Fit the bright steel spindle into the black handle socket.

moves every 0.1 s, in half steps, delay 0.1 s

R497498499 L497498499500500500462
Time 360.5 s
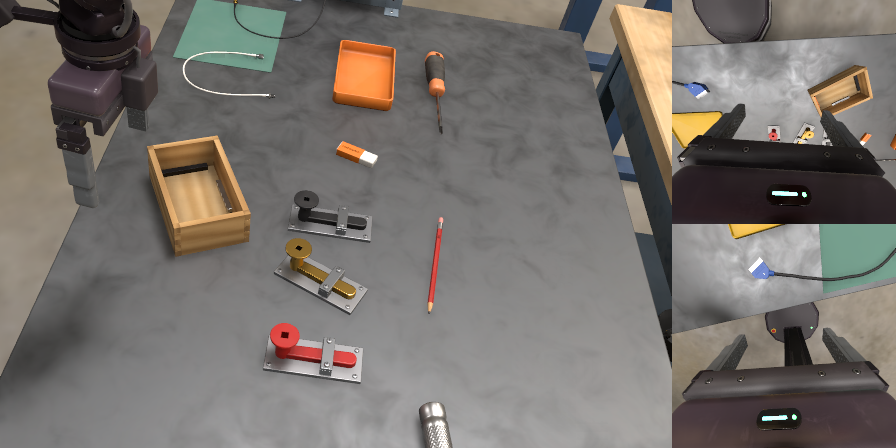C547 R431624302500600500479500402110e395535234 L461629382500600500521500598110e390547409

L504504511500496500500
L513514532500492500500
R497500499 L523528556500488500500
L534540577500482500500
L537546585502478499500
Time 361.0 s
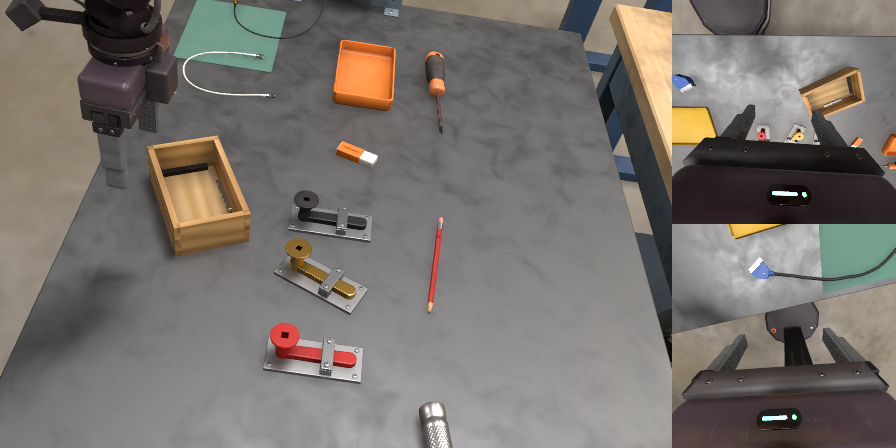C547 R431624302500600500479500402110e395535234 L466635394499600499512501599072e394550411

L537550585502476499500
L536552583501472497500
L535556581501470497500e542530511
L532562576502468499500e546532510
L530570570502464499500e547544514
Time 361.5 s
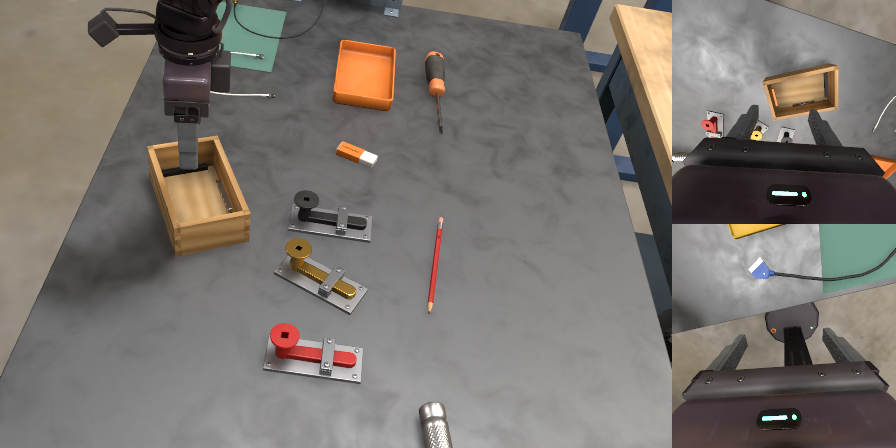C547 R431624302500600500479500402110e395535234 L476651417499600500485500599072e404558415

L525572557501464497500e540548514
L515566537501470497500
L506548519501480497500
L502530506
L499514498
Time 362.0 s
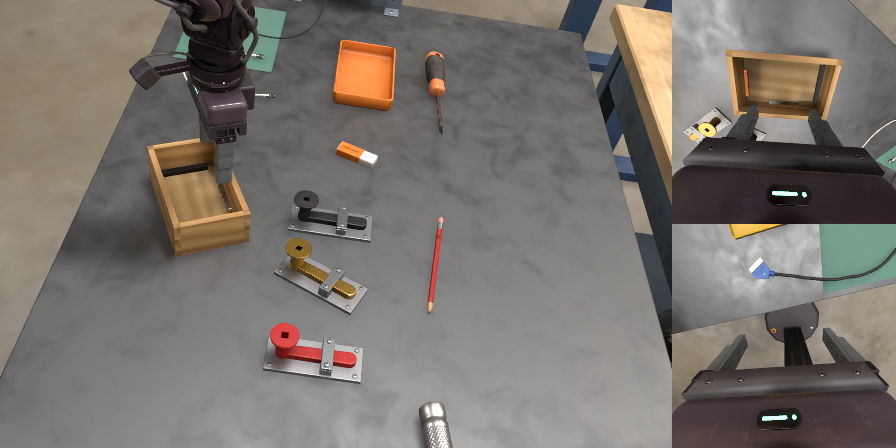C547 R431624302500600500479500402110e395535233 L481667427500600500463500593072e411567418

L497504497500500500500
hold
hold
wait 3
L495496497
L495494497
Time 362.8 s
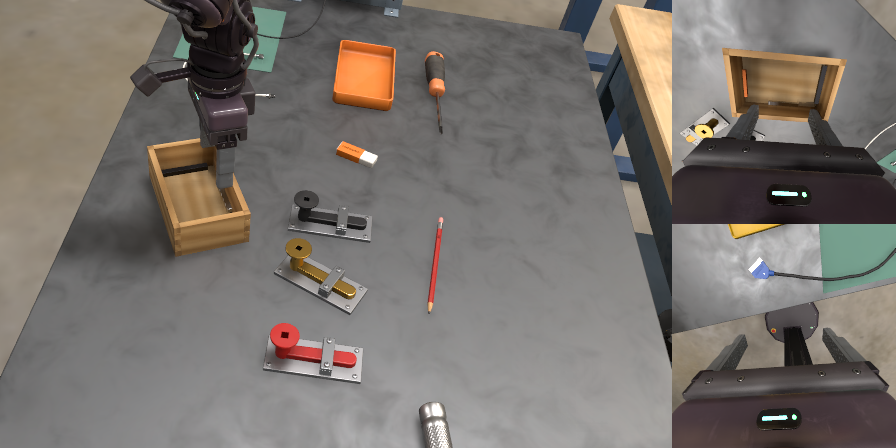C547 R431624302500600500479500402110e395535233 L481668427500600500463500593072e411568419

hold
hold
hold
L497518497
L497540497
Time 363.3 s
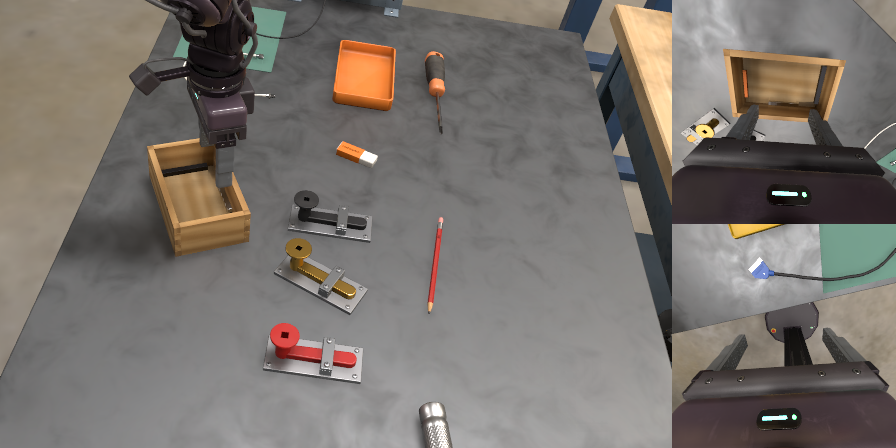C547 R431624302500600500479500402110e395535233 L480669427500600500463500593072e411569419

L497554499
L498556501
L498542501
L499526498
L499514498
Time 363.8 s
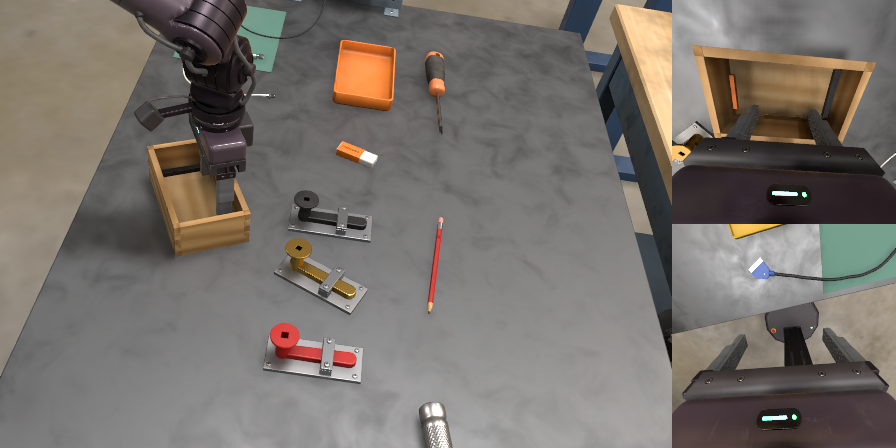C547 R431624302500600500479500402110e395535233 L481682427500600500463500593072e415575420

L500506500502500499484
hold
hold
hold
hold
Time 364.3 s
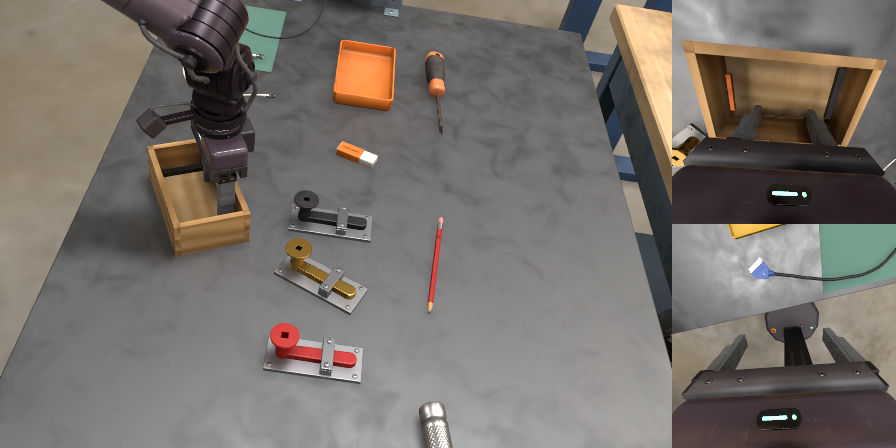C547 R431624302500600500479500402110e395535233 L481683427500600500463499593060e415576420

hold
L495498497
L487494494500500500496
L478492490
L466492486e476494510
L457496485e472494511
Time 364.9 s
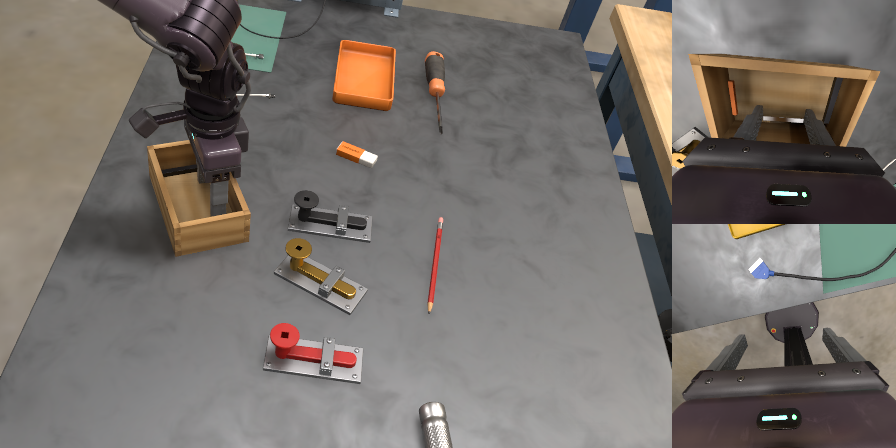C547 R431624302500600500479500402110e395535233 L477682426500600500463499593059e411575422

L466500486
L478504490500500500510
L488502496500500500508
L495498497
hold
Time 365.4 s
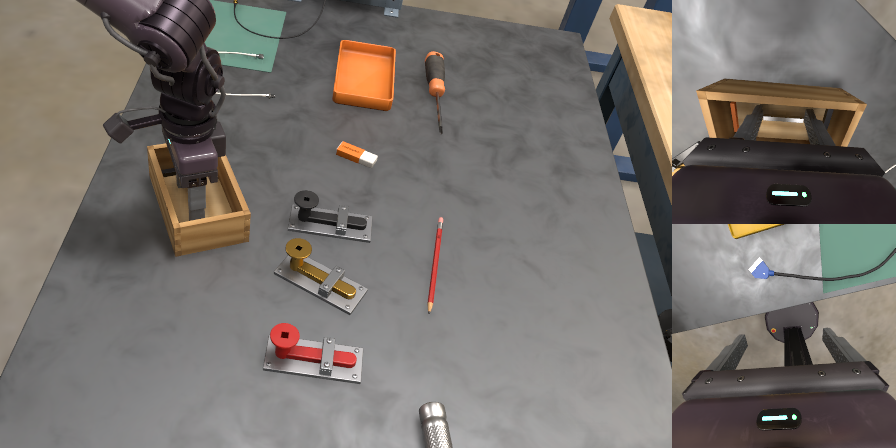C547 R431624302500600500479500402110e395535234 L472683424500600500463500593065e407574423

hold
hold
L496496499
L497484499
L497474499500502500460
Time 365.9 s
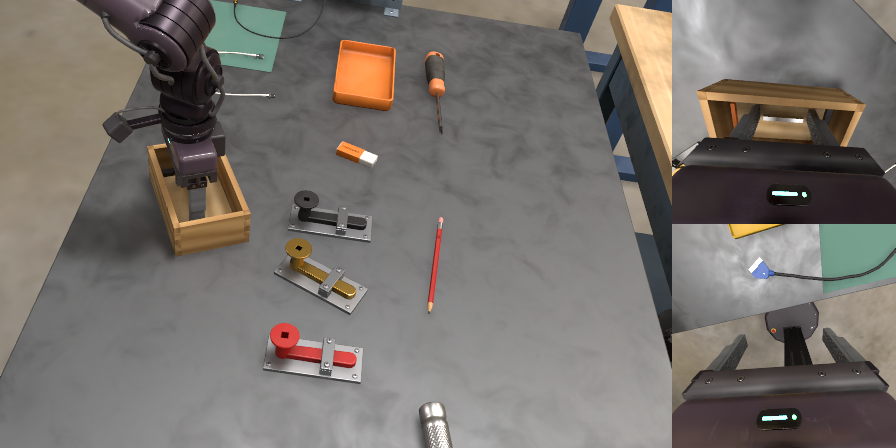C547 R431624302500600500479500402110e395535233 L472682424500600500463500593067e407574423

L497478499497510499460
L497492499497522499471
L498498501497536497500
L499498503494548496500
L499496503492560496500
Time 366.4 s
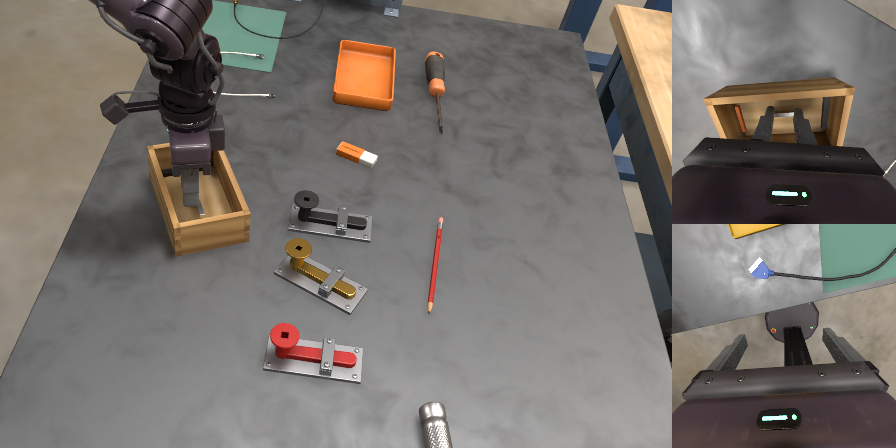C547 R431624302500600500479500402110e395535234 L472680424502600497489503599024e406571422

L499496503494568494500e506480487
L499496503495570491500
L499494503494570489500
L499496503494570489500
L499496504494570489500
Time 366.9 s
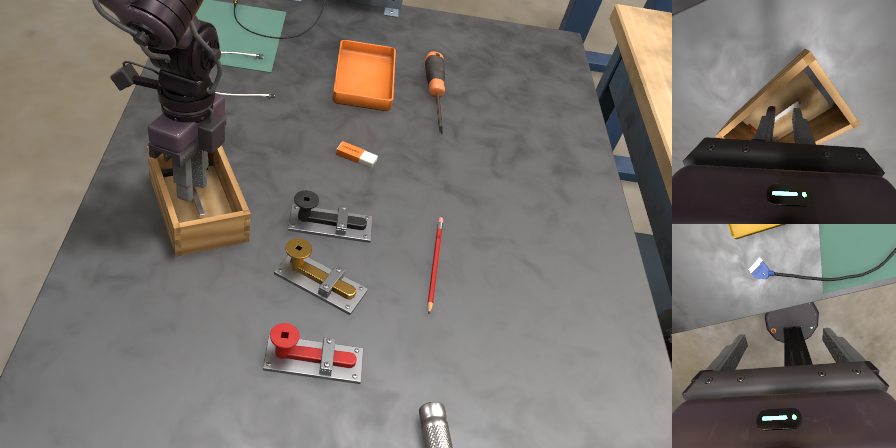C547 R431624302500600500479500402110e395535233 L473679425505599489553507584025e407566419

L499496504496570487500
L501496502495568485500e511488488
L498496501496558487500
L498496501499544490500
L498498501500524494500
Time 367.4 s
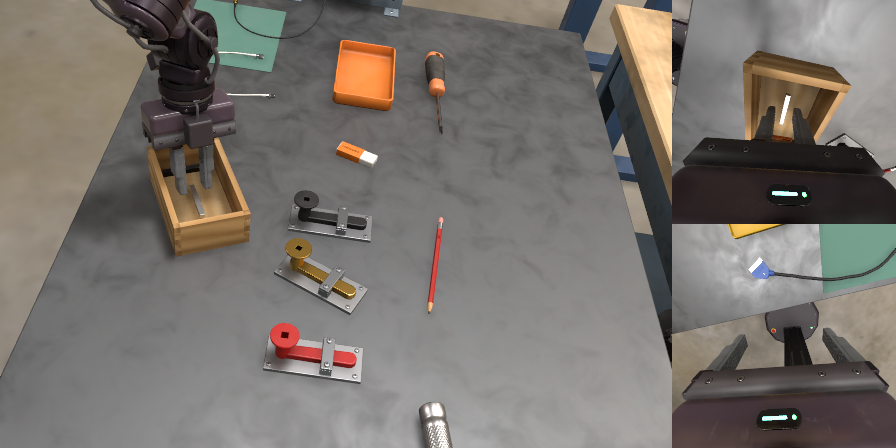C547 R431624302500600500479500402110e395535233 L473679426507598481591501541025e408563417

hold
L497498499
hold
hold
L497496497491500497500
L497496499480500492500
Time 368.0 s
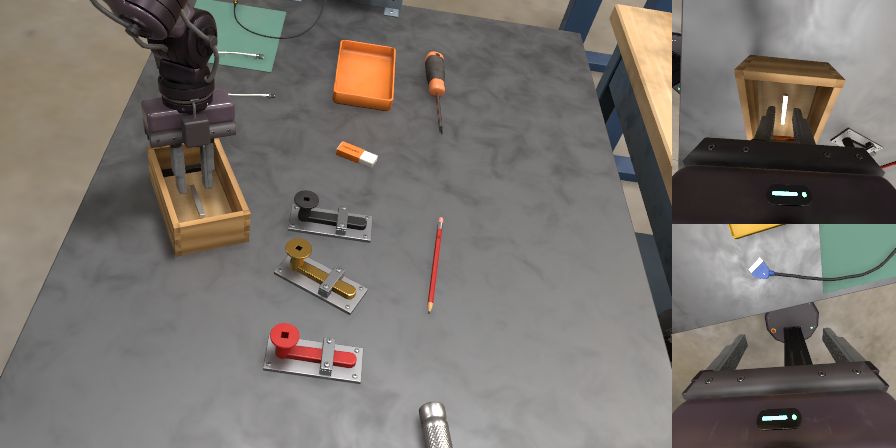C547 R431624302500600500479500402110e395535233 L473679426508597478593500538025e407563417

L498500501473500488500
L498502501466500486500
L498502501463500485500
L497506499468502485500
L497512497478502490500
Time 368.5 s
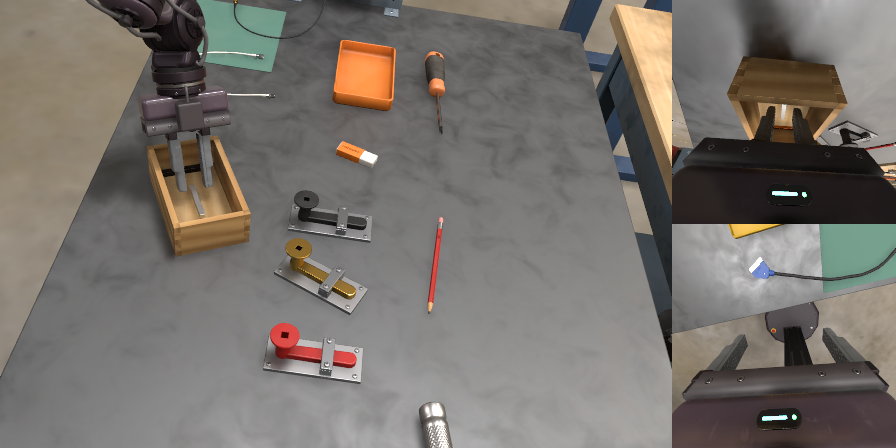C547 R431624303500600500479500402110e395535233 L474680427520584450593500537025e400574425

L497514499491500497476
L497508499497498499500
hold
hold
hold
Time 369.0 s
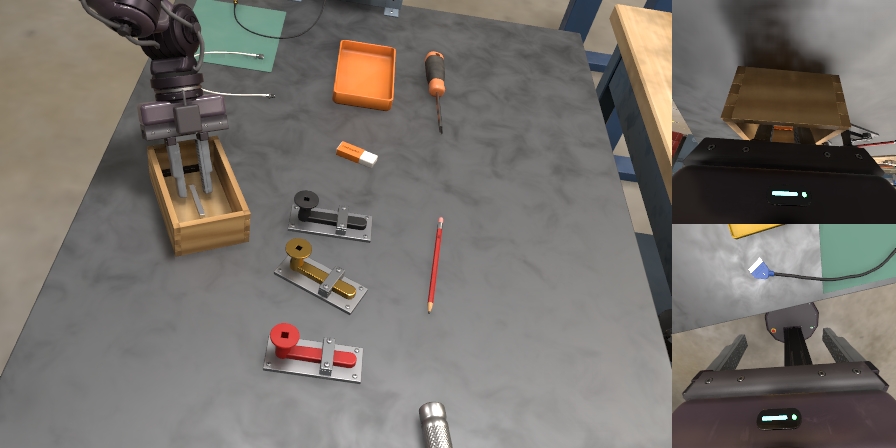C547 R431624302500600500479500402110e395535233 L474682427522582446593500538012e400577426

hold
hold
hold
L497496499
L497484499
L497470499
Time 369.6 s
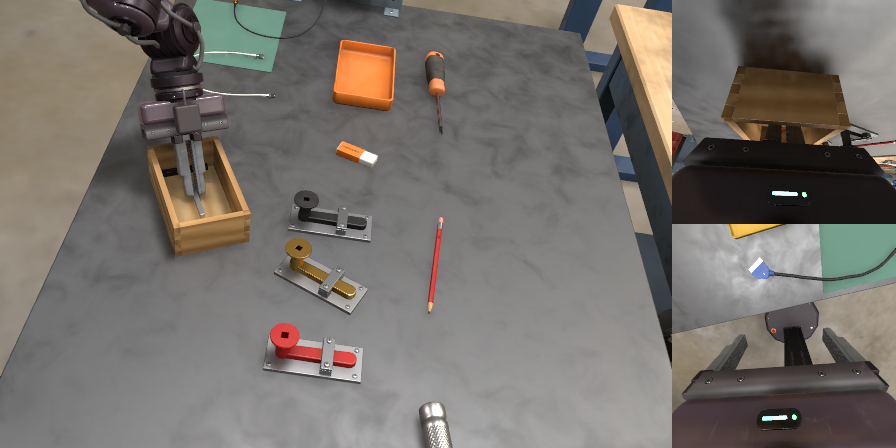C547 R431624302500600500479500402110e395535233 L474681427522582447593500538006e400577426

L497452497
L497442497
L496446499
L495460497
L497478497
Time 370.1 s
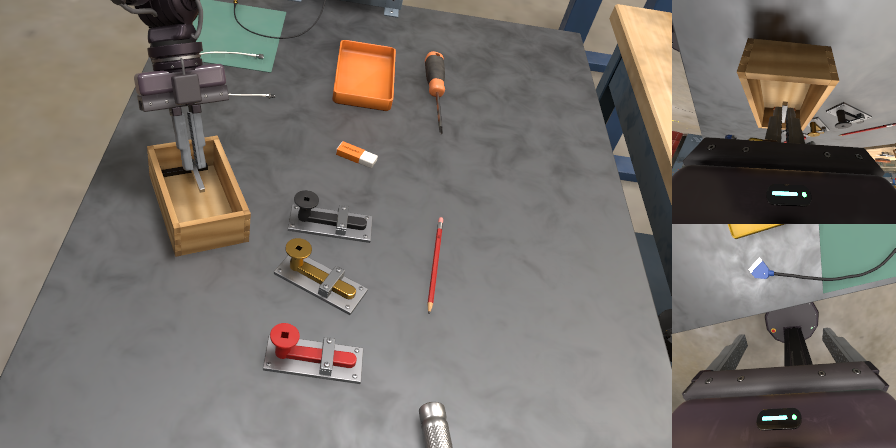C547 R431624302500600500479500402110e395535233 L473668427522582447593500538006e396569424

hold
hold
hold
hold
L499488498506510487500
L503478497513520475500
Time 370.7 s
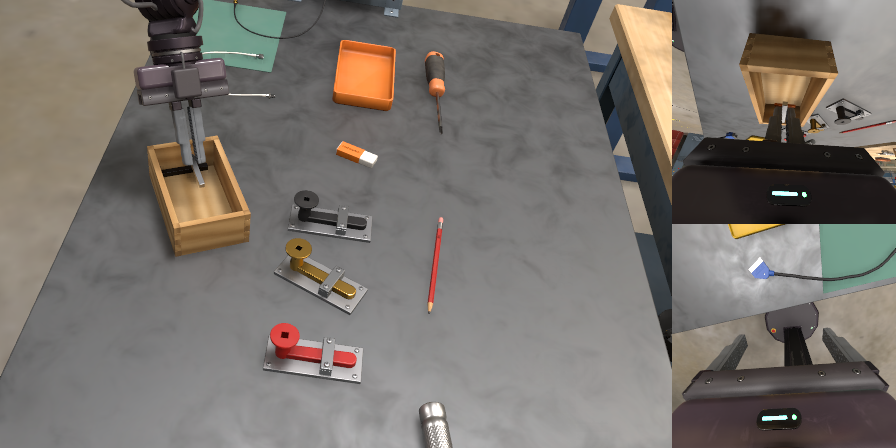C547 R431624302500600500479500402110e395535233 L474667427522582447593499537006e395568423

L506472494518528465500
L513470494523536456500
L521470493529538453500
L525474492531538454500e494476487
L529478492534538455500
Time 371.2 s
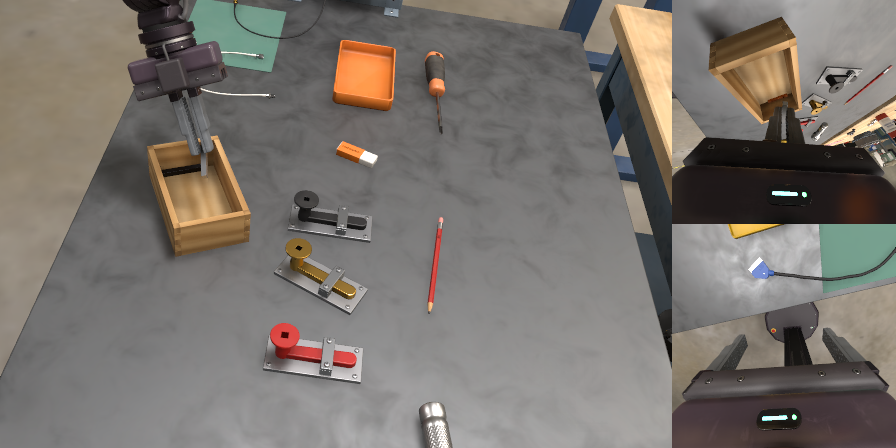C547 R431624302500600500479500402110e395535233 L478660425538581456591458502006e390561420

L534482493536538456500
L537486492537536458500
L537488492539536460500
L539492491542536461500
L540494493544534462500
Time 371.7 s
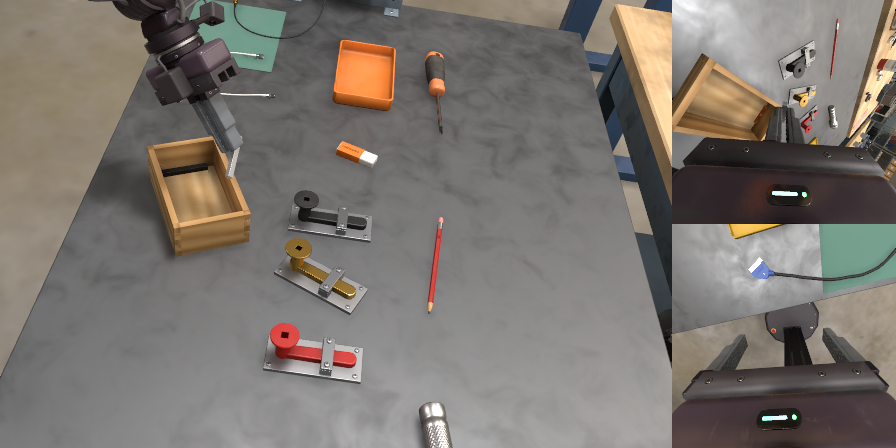C547 R431624302500600500479500402110e395535234 L489657424556576468560436453006e392557418

L540496493546532466500
L540498493548532467500
L540502493551532468500
L539504496553530470500e537506496
L537504496554530472500e537508496
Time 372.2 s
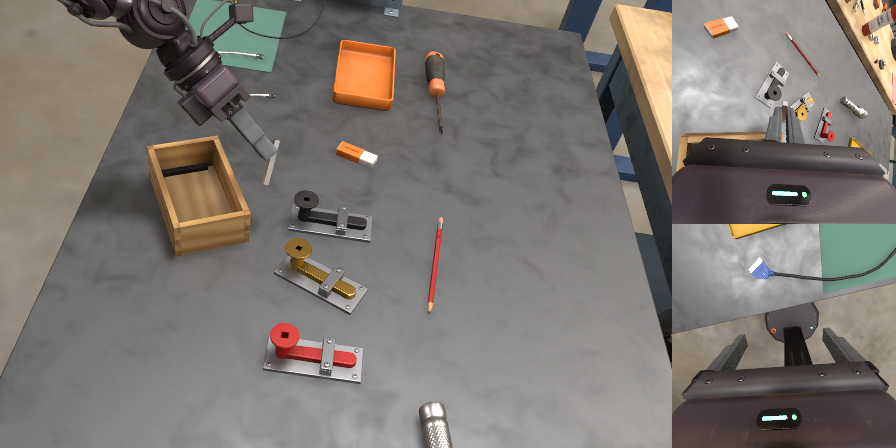C547 R431624302500600500479500402110e395535234 L501657422571568481520455413006e399557416

L532506496553528474500e533512498
L525508498549522477500
L519506500540518482500
L516508497526512489500
L514514497513504496500
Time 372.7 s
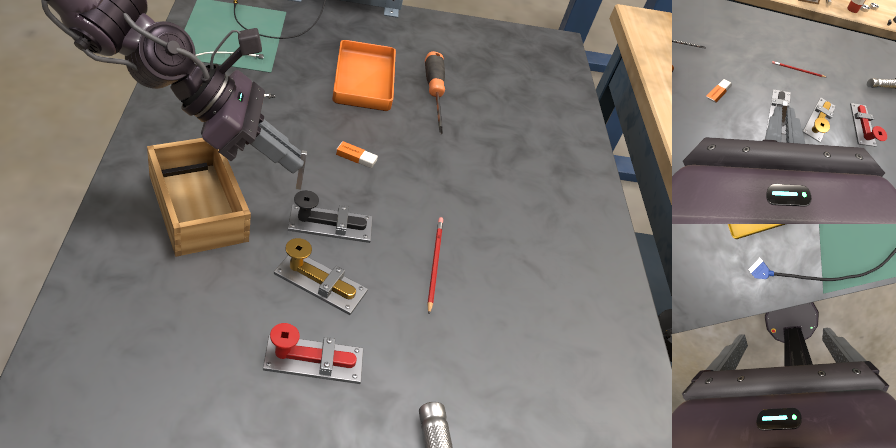C547 R431624302500600500479500402110e395535234 L509660422581559493494497400006e406560416

L509512497
L503508497
hold
hold
hold
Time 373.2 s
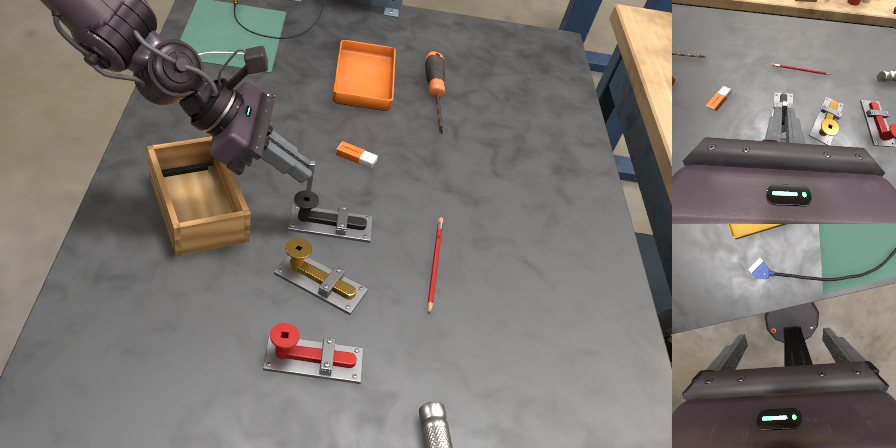C547 R431624302500600500479500402110e395535233 L511663422581558494493500400006e408563417

hold
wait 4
L497502499
L496508499
L496508499
L497504499
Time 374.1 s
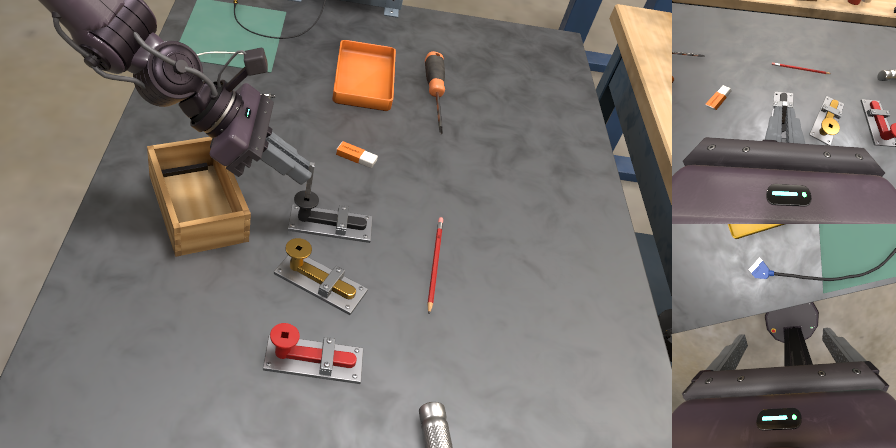C547 R431624302500600500479500402110e395535233 L511664422581558494493500400006e408564418

L499504498
L497504499
hold
hold
hold
